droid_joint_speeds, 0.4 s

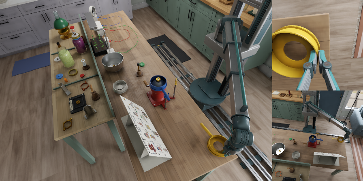R joints -53 89 265 265 0 -89 -124, 650 788 69, 0 0 -100, 6 100 0, 4. Torso joints 629. Camera 1167 917 1071, -16 -62 -77, -93 36 -9

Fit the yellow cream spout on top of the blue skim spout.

[0.09, 0.18, -0.027, -0.027, -0.01, -0.18, 0.59, 1.00, 0.000]
